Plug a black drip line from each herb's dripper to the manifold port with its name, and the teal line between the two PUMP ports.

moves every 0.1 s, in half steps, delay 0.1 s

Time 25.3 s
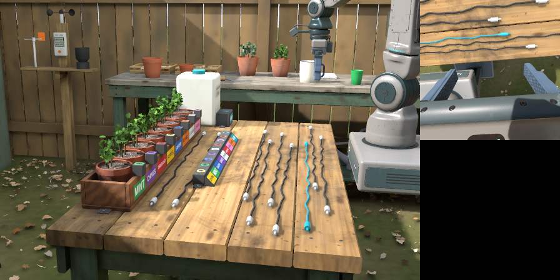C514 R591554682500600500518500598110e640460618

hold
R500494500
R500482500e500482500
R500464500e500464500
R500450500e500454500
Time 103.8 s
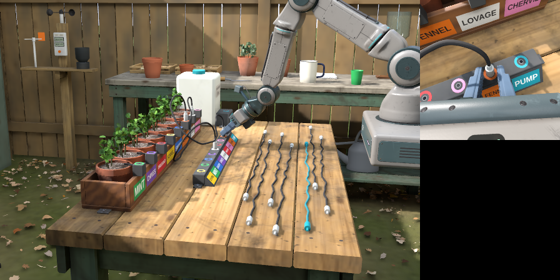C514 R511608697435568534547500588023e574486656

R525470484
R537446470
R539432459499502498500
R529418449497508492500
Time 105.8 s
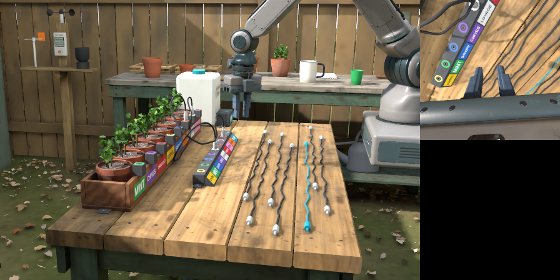C514 R523579626500600499591500542023e586465600

R503500413469524488500
R503500413468524491500
R503500413468524491500
R504502412470524493500
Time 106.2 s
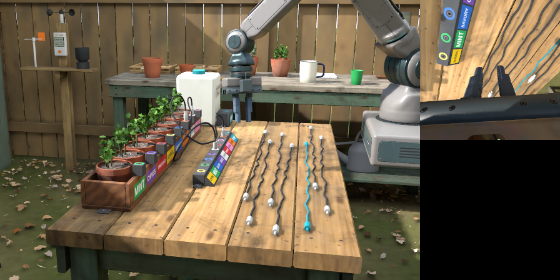C514 R524578610505598480596500527023e585465601

R504508415468524494500
R503524420468524497500
R500540430468524497500
R501556437469524498500
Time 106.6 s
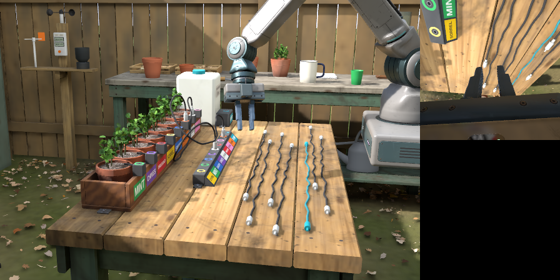C514 R525581593504590458599500510023e584466603

R500562443467526499500e460536517
R502566446468526501500
R501568447470524503500
R501574447475520503500
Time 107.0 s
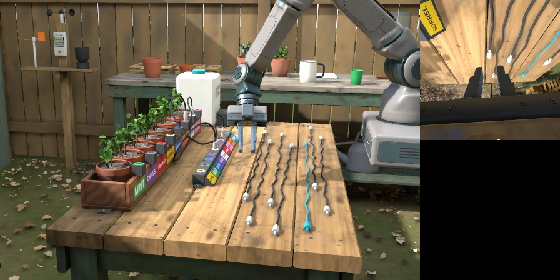C514 R525596579494577437600500490023e573476607

R500576450481514504500
R499564461490508503500
R497544475
R499522488
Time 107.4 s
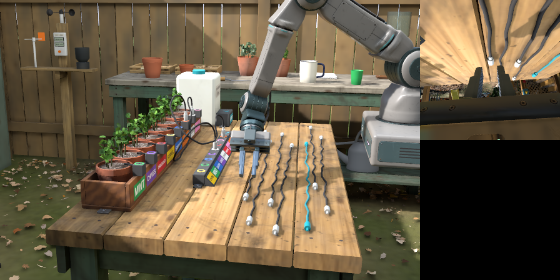C514 R524608571488571431599500483023e566485609

hold
hold
hold
R496504485
R492510466498502501500
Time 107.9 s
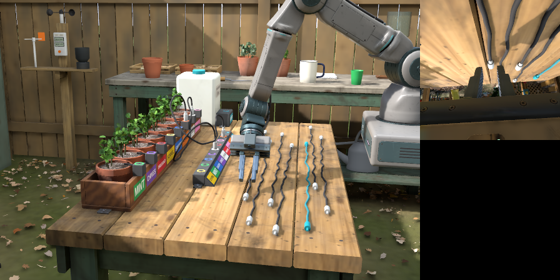C514 R524610570488571431599500483023e565487608

R490520453
R491528454
R494528465e489526476
R496524481
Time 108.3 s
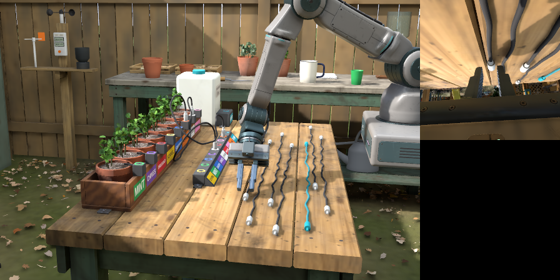C514 R522615561487571430598500483023e563492604

R498514491
hold
hold
R501500502500500500477
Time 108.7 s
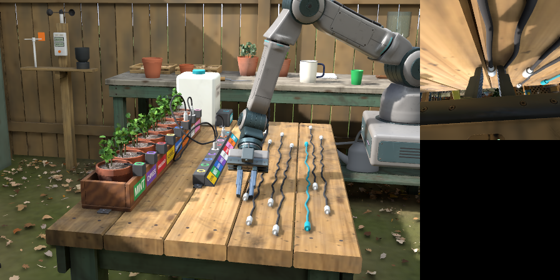C514 R522617560487571430598500482023e562494603

hold
hold
R500500500
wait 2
R497480502
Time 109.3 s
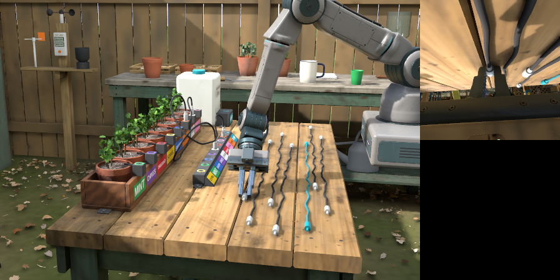C514 R522617560487571430598500482012e562494603

R495458506502500499500
R485434516512494499500
R475424523522486496500
R467422527529482496500
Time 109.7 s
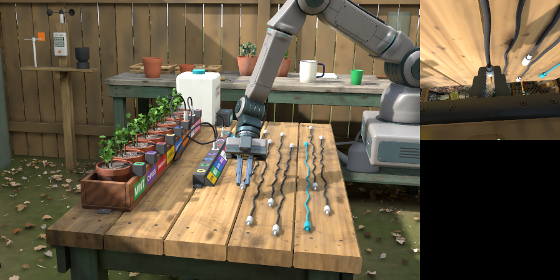C514 R520607562490574433599501485012e565488603

R466428528532480496500
R466430528536480498500
R464432529537480500500e533480448
R466434528536480501500e529488449
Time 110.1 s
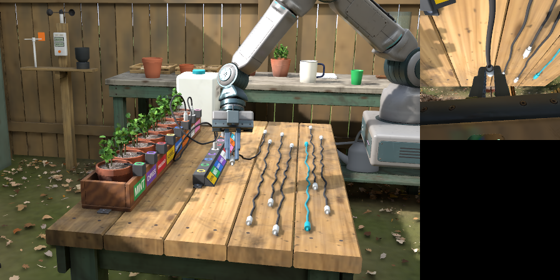C514 R513592568499588452600500499012e574479595

R467434527536478501500e523494458
R467434527537478503500e521496465
R467434527535478504500e518500467
R465436526535480507500
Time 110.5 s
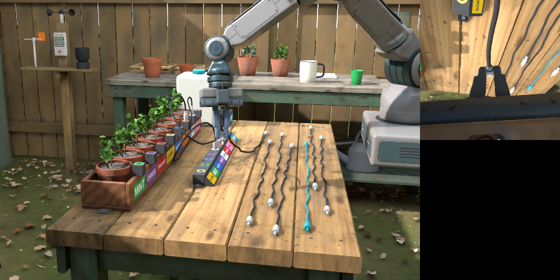C514 R506579573503597476599500515012e579477586

R463440527535480507500
R458452534534478509500
R454468542534478509500
R451482544533480511500
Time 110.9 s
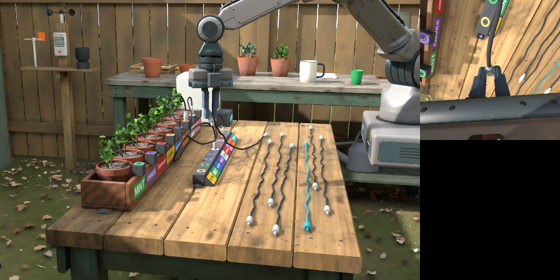C514 R497567581498600503595500531012e580479580

R449492545534480512500
R449494545532478513500
R449496545532478516500
R449496545532478516500
